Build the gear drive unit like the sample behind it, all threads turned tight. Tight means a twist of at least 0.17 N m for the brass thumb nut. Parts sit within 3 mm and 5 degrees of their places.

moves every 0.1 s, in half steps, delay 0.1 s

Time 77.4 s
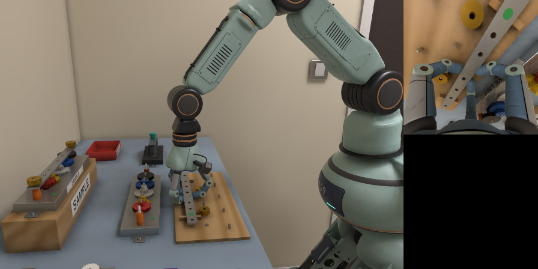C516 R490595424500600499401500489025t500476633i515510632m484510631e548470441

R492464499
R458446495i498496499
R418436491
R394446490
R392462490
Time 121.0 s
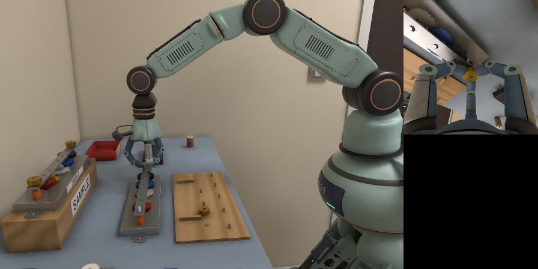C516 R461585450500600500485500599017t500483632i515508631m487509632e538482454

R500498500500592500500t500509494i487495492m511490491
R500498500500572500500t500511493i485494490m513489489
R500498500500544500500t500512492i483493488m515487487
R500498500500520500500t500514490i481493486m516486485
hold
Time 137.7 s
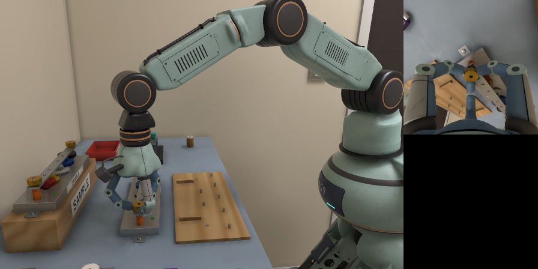C516 R468584391500600500422500563026t500479632i518511632m482511632e541488426

R500500500500384500500
R500500500500382500500
R500500500500382500500
R500500500500384500500
R500500500500382500500
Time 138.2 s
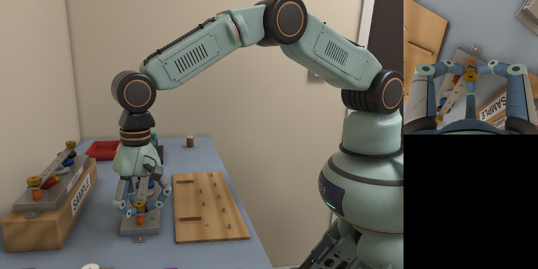C516 R468584391500600500405500470027t500479632i519511633m482511632e541488426

R498500501500382500500
R500500500500384500500
R500500500501384502500
R500500500501382502500
R500500500500382500500
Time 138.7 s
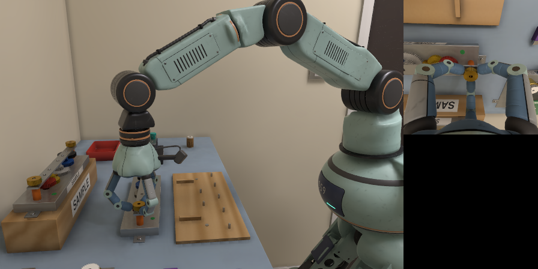C516 R468584391500600500494500400027t500479632i519511633m482511632e541488426

R500500500500384500500
R500500500500384500500
R500500500501382502500
R500500500501384502500
R500498500500384500500
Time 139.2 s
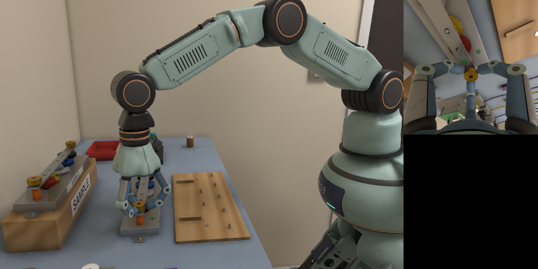C516 R468584391500600500586500449027t500479632i519511633m482511632e541488426

R500500500500382500500
R500500500500392500500
R500500500500432500500
hold
R500500500
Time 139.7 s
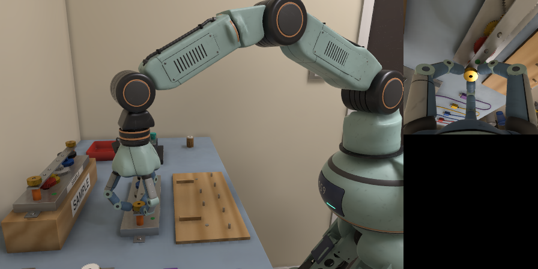C516 R468584391500600500598500521027t500479632i519511633m482511632e541488426

hold
Rt500505500i496497500m504498500
R500500500500502500500
R500500500500514500500t500505500i495497500m504497500
R500500500500552500500t500500499i498499498m501499499
R500500500500588500500t500502498i495497496m505497497
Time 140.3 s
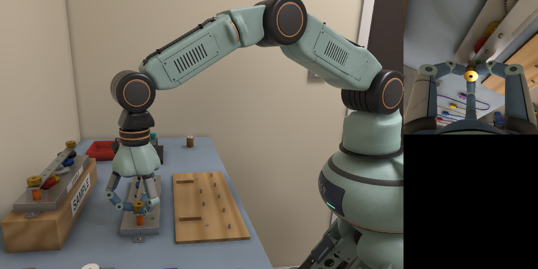C516 R468584391500600500599500512021t500482633i516509634m484510633e541488426

R500500500500606500500t500505496i491496494m508495494
R500500500500610500500t500506496i491496494m508494494
R500500500500612500500
R500500500500610500500t500505497
R500498500500608500500i492497495
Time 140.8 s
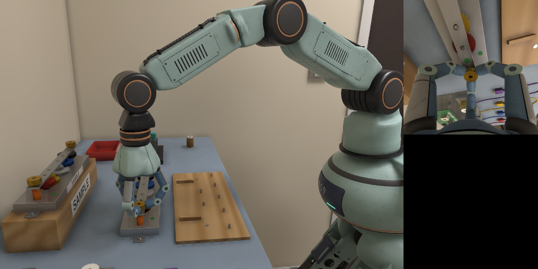C516 R468584391500600500556500417019t500483631i515508632m485509632e541488426

R500498500499610498500
R500500500499612498500
R500500500500610500500
R500498500500612500500
R500498500500610500500
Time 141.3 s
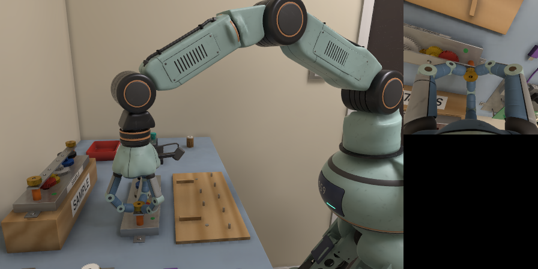C516 R468584391500600500467500406019t500483631i515508632m485509632e541488426

R500498500500612500500
R500498500499610498500
R500500500499610498500
R500500500500610500500
R500498500500610500500
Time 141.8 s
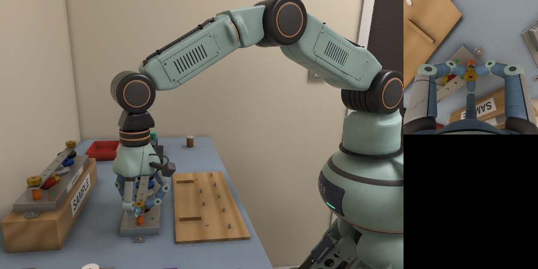C516 R468585391500600500402500481019t500483631i515508632m485509632e541489426

R500498500500610500500
R500500500500608500500i492498496m507493495
R500498500500610500500
R500498500500612500500
R500500500500612500500
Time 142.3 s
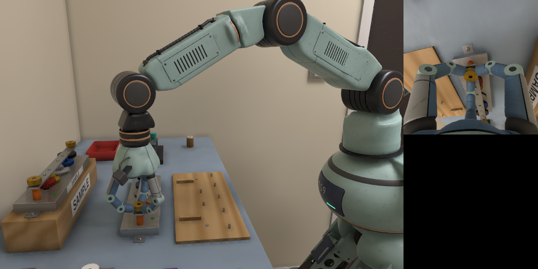C516 R468584391500600500433500574019t500483632i515508632m485509632e541489426

R500500500500612500500
R500498500500610500500
R500498500500610500500
R500500500500610500500
R500500500500608500500
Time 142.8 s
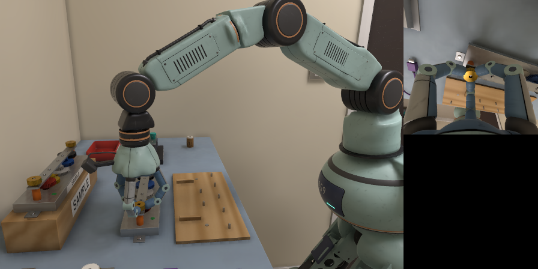C516 R468585391500600500531500595019t500483631i515508632m485509632e540489426

R500498500500602500500
R500498500500566500500
R500500500500524500500
hold
hold
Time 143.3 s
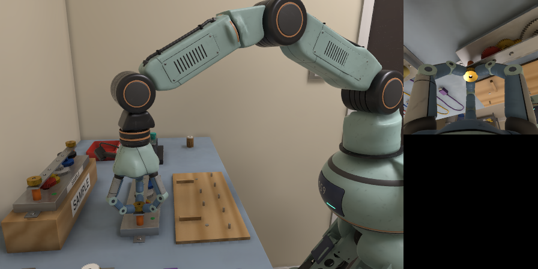C516 R468585391500600500579500562019t500483631i515508632m485509632e541488426

R500498500500486500500t500502499i496498498m504497498
R500498500500468500500t500501500i499500500m501500500
R500500500500434500500t500498500i502501500m498501500
R500500500500400500500t500497499m498501499
R500500500500386500500t500498499i502501499m499501499
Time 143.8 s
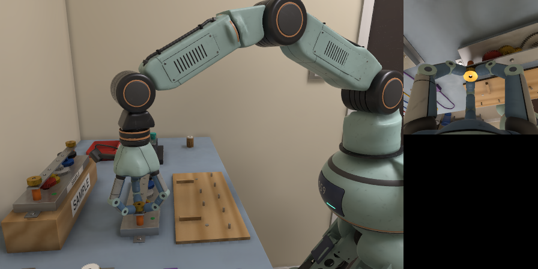C516 R468584391500600500542500591023t500480632i516510632m482509632e541489426

R500500500500382500500
R500500500500382500500
R500500500498384501500t500499501i501500501m499501501
R500500500498384501500
R500500500500382500500i501500501
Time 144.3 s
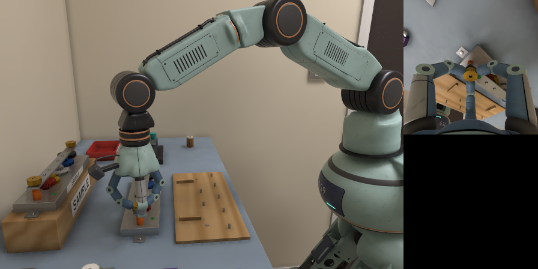C516 R468584391500600499438500579026t500479632i518510632m482510632e541488426

R500500500501382502500
R500500500501382502500
R500500500500382500500
R500500500500384500500
R500500500500384500500
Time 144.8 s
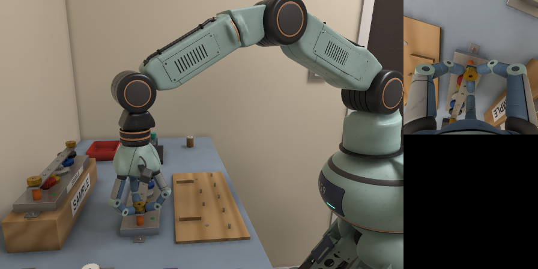C516 R468584391500600500402500480027t500479632i518510633m481511633e541488426

R500500500500384500500
R500500500500382500500
R500500500501382502500
R500500500501384502500
R500500500500384500500
